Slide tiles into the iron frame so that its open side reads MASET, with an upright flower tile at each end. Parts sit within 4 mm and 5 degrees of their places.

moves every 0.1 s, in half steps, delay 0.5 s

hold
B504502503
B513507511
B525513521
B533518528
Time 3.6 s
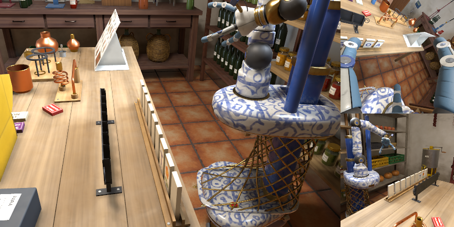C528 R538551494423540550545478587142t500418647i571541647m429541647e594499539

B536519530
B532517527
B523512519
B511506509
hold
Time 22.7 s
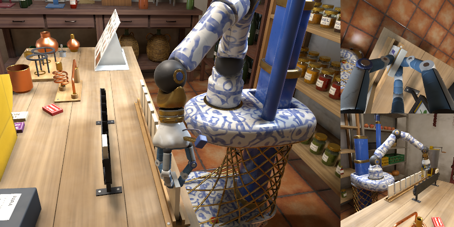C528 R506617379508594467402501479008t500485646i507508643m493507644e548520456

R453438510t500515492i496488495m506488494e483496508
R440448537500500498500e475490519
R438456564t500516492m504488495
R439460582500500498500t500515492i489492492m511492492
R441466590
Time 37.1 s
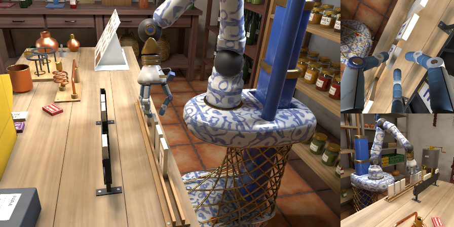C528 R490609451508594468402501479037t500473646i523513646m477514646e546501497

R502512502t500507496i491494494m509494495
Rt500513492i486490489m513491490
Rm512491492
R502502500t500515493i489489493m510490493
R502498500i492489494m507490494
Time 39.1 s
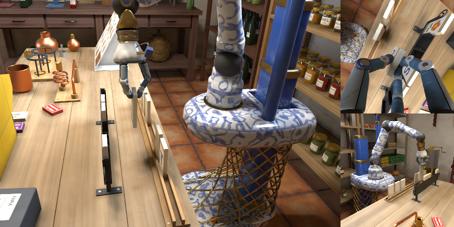C528 R474586436511594469403504477007t500483646i507506644m493506644e540505485

R487514476i498487496m502488496
R496514491t500515493i488492492m511492492
hold
hold
hold
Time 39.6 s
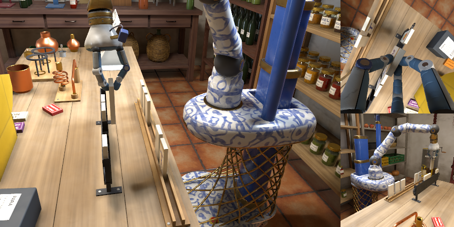C528 R461572415514594470403507476007t500483646i507506644m492506644e525518469

R500510500498498500500i491490492
R500522500
R500532500
R498538500
R494534499
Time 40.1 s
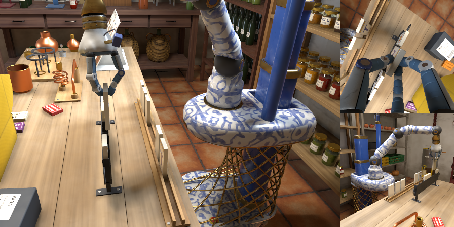C528 R460574413514594469403507476007t500484646i506507644m493507643e525519468

R489526498
R485520497
R483518497
R489524498i491489493m509490493
R498532498
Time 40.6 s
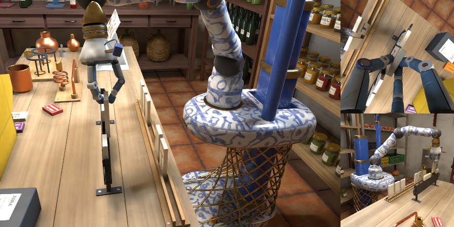C528 R460582413514594468403507476007t500484646i506507643m493507643e525520467

R502544502500500502500
R502554502
R502552502
R502544502
R502532500
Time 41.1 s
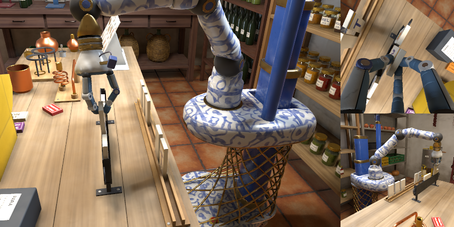C528 R457589412515594468403507476007t500484646i506507643m493506643e522523465

R500520500
R500510500e502504491
Rt500515492i492489492
hold
hold
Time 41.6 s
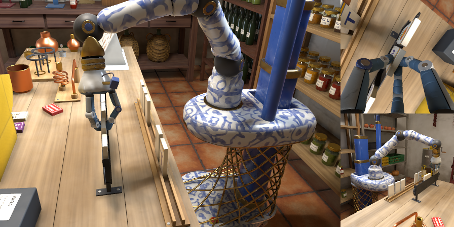C528 R457601413514594468403506475007t500484646i506506644m493506643e522524464

Rt500508497i496494497m504495497
R498500502t500500501i499500500m500500501
Rt500499500i501500500m499500500
R500500500t500499500i501501500m498501500
R500496500t500499499i502501500
R500490500t500498499i502501500m497501500
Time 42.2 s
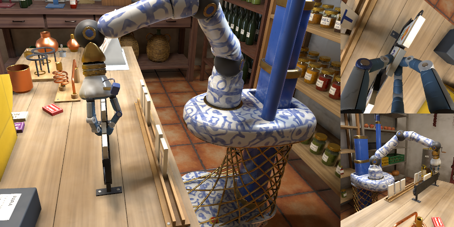C528 R457603413514594468403506476009t500482647i507507644m493507644e522524463

R500474502t500491499i512505501m489505501
R502456502500496500500t500491500i513505502m487505502
R508440500502480502500t500495500i511504502
R516434501505460503500i506502502m494503502
R525450501505442503500i503501501m497502501
R529468500507432505500m498501501
R533484499507430505500i501501500
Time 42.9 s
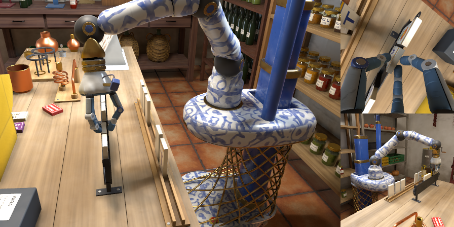C528 R458598413514594468403506475028t500474646i516511645m484511645e523523464

R536492499506430507500
R536498499504428507500i501500500m499500500e514504487
R537502500504428507500
R537508500504430507500
R537510502502430508500
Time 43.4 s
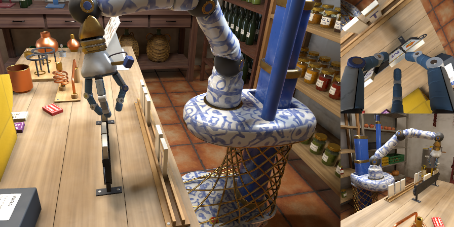C528 R465587413523596483429505430037t500473646i522513647m477514646e521524464

R537510500502428508500
R535510501500430508500
R535512501498430509500
R535512501497430507500
R535512501497430507500e533478512
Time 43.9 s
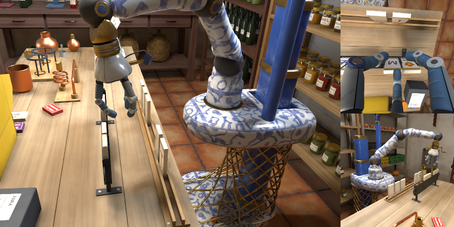C528 R474588414522598500488503401038t500473646i523513647m477514647e526522463

R535512503495428507500
R537512502495430505500
R535514503495430505500
R533516501495430503500
R531518502492430502500
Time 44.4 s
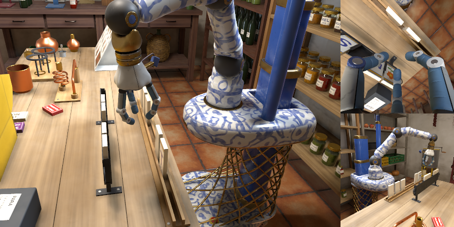C528 R483591414513599508546502411038t500473646i523513647m477514647e532518465

R529520504492428502500
R529522504492430502500
R533534503494434499500
R531544502496440499500
R521546502496462499500e504502497
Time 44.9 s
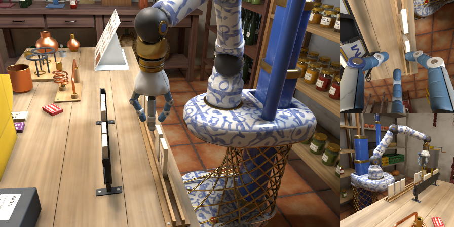C528 R493596415502600506594500465038t500473646i523513647m477514647e540511472

R511540502498484498500
R504524501
hold
hold
hold
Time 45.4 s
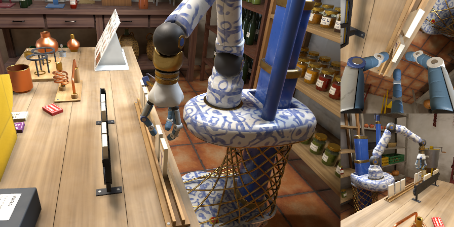C528 R500606415501600501598499520038t500473646i523513647m477514647e541508476

R502512500t500505500i495497500m505497500
R504526501500502500500t500510500i490495500m509494500
R504532501t500511500i490494500m510494500
R502530500t500511500i490494500m510494500
R500522500t500502499i496498498m504498498
R498512500t500506496i492495494m508494494
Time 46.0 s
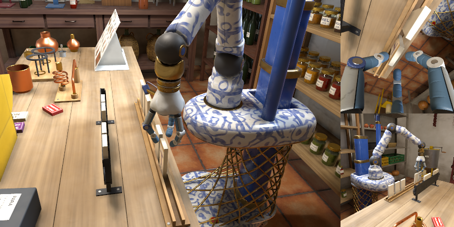C528 R501609415501600501598499521038t500473646i523513647m477514647e541509475

R496506501t500512493i487491490m513491490
Rt500514493i487490491m513490491
Rt500514493i490490494m510490494
R500496500i493490495m507490495
R500482500t500515493m506490495
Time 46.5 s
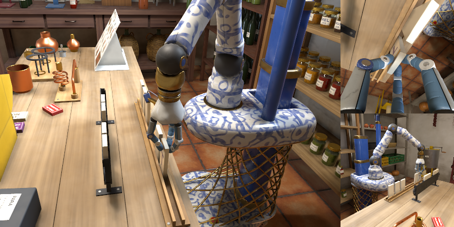C528 R502616415501600501598499520014t500483647i511508646m488508646e540511473

R498464500i494490494
R492444500500502500500
R483432497500506500500i494489494m505489494
R465430501500524500500
R451438508500544500500t500514493i489492492m511492492
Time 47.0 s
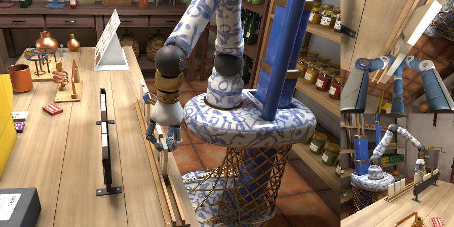C528 R501616415501600501598499520007t500484645i507506644m493507643e540510473

R449452521500560500500
R456466532500568502500
R461472539500572502500e506494509
R461476541500574500500e506494507
R463478540500572500500
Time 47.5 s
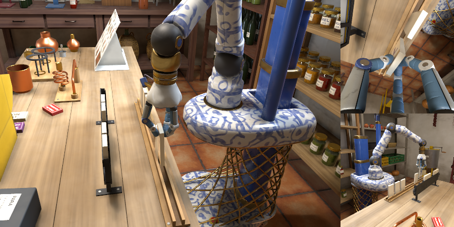C528 R497602415501600501599499513007t500483646i507506643m493506643e540509477

R464478544500574502500i491491493m509491493
R464478544500574502500
R466478544500572500500
R466480544502572500500
R466480544502574500500
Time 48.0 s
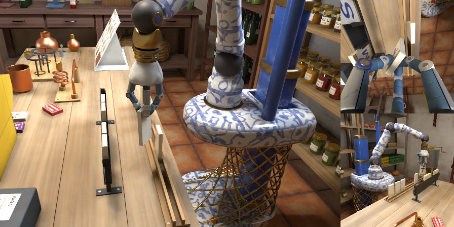C528 R484592424500600501584500446007t500484646i506507643m494507643e540507480

R464480544502574500500
R464480544500572500500
R464480544500572500500e495504497
R465478546502574500500
R466480544502574500500
